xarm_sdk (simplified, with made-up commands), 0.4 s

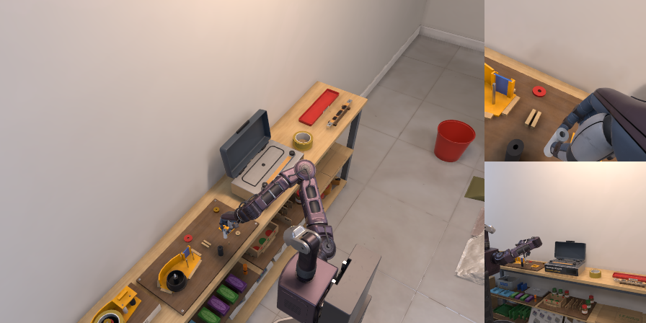R 460 -85 904, 4 30 -95, 99 -16 0, 2, tips 12 29 104, 14 51 105, 5 37 55, -8 34 50, -18 33 45. Base. Camera -229 707 2390, 41 -56 -72, -82 -57 -3
arm.set_servo_cartesian([459.6, -84.7, 904.5, -179.9, -17.4, 81.0])
arm.set_gripper_position(25)
arm.move_thumb(12.4, 28.8, 103.8)
arm.move_index(14.4, 50.8, 104.8)
arm.move_middle(5.4, 36.7, 54.7)
arm.move_ring(-8.3, 33.7, 49.7)
arm.move_little(-17.6, 32.9, 44.8)
base.move(0.0, 0.0, 0.0)

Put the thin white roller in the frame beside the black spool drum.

arm.set_servo_cartesian([497.3, 6.8, 918.3, -180.0, -17.2, 82.3])
arm.set_gripper_position(0)
arm.move_thumb(15.2, 43.9, 98.7)
arm.move_index(15.9, 36.5, 98.6)
arm.move_middle(5.4, 37.7, 52.7)
arm.move_ring(-8.3, 34.7, 47.7)
arm.move_little(-17.6, 33.8, 43.7)
base.move(0.1, 0.0, 0.0)
